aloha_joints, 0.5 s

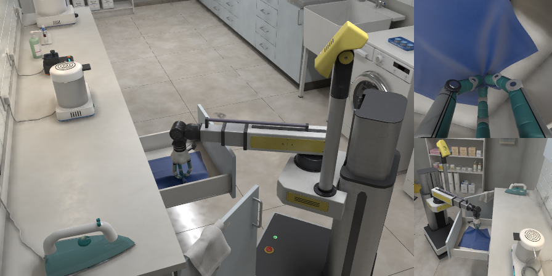R joints -16 77 77 0 -90 -118, 621 167 694, 0 0 -100, -70 72 0, 7, tips 0 -10 147, 11 6 146, -11 6 147. Torso joints 460. Camera -251 1560 1963, 39 -74 -55, -90 -44 -3
[-0.285, 0.077, 0.077, -0.001, -1.570, -2.056, 0.05, 0.000, -0.010, 0.147, 0.011, 0.006, 0.146, -0.011, 0.006, 0.147, 0.460]

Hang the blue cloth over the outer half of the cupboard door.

[-0.285, 0.077, 0.077, -0.001, -1.570, -2.056, 0.00, 0.000, -0.001, 0.142, 0.001, 0.000, 0.141, -0.001, 0.000, 0.142, 0.518]
